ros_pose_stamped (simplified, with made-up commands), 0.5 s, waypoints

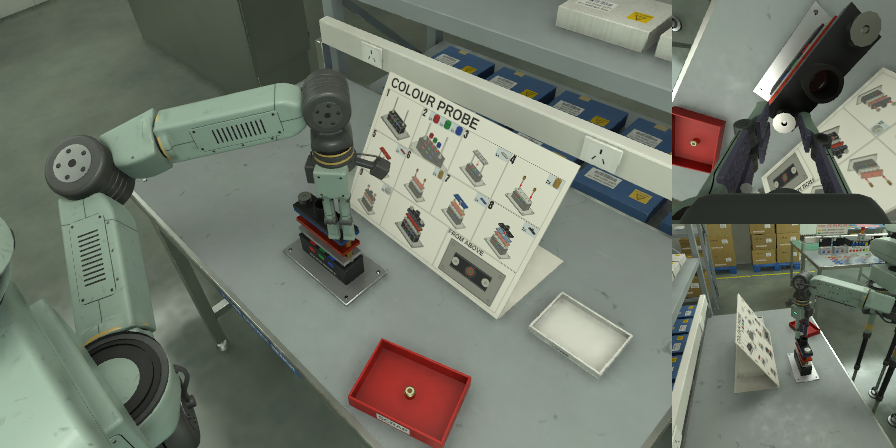R 656 100 161, 0 0 -100, 81 59 0, 33. Base. Camera 267 -413 820, 41 56 -72, 73 -67 -11
pose: {position: {x: 0.6560, y: 0.0999, z: 0.1613}, orientation: {x: -0.451, y: -0.893, z: -0.001, w: 0.002}}
gripper: {position: 0.0333}
base: {forward: 0.0000, left: 0.0000, turn_left: 0.000}

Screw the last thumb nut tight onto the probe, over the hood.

pose: {position: {x: 0.6556, y: 0.0999, z: 0.1609}, orientation: {x: 0.137, y: -0.991, z: -0.001, w: 0.001}}
base: {forward: -0.0005, left: 0.0002, turn_left: 0.000}
